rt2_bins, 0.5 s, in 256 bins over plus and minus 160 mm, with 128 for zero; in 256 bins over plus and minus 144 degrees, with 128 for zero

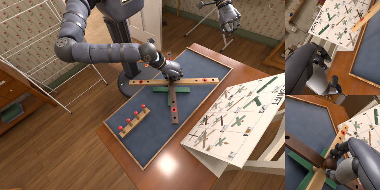R 577 -142 130, 0 0 -100, 65 76 -1, 22, tips 15 29 124, 24 66 125, 5 66 125, -10 42 56, -22 42 51. L 628 221 185, 38 -1 -93, -71 65 -29, 22, tips 16 -21 107, 17 -72 108, 6 -43 74, -10 -40 66, -22 -39 59. Base. Camera 835 -473 659, -47 26 -85, 66 73 -14

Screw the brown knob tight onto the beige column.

0 129 128 128 128 128 113 236 128 128 128 128 128 128 128 128 128 128 128 128 128 128 128 128 128 128 128 128 128 197 128 128 128 128 128 128 128 128 128 128 128 128 128 128 128 128 128 128
